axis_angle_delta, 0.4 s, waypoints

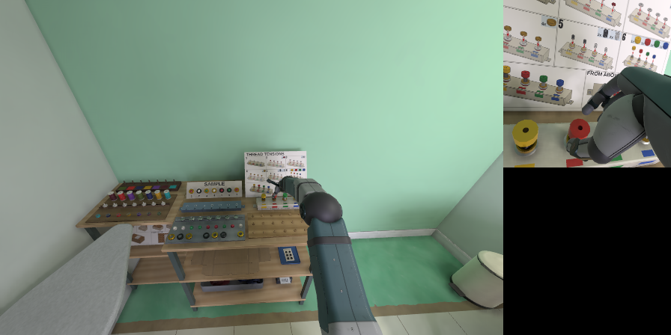R 818 104 102, 16 37 -91, 92 -39 0, 23, tips 13 20 124, 16 73 125, 7 43 70. Camera 30 180 764, 85 7 -52, 8 -100 0

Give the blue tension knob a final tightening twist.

position: 0.3 -2.3 2.3; rotation: -0.69 0.23 0.69 14.8; gripper: 2.2; thumb: 0.2 0.1 0.0; index: 0.0 -0.1 0.0; middle: 0.0 0.0 0.3
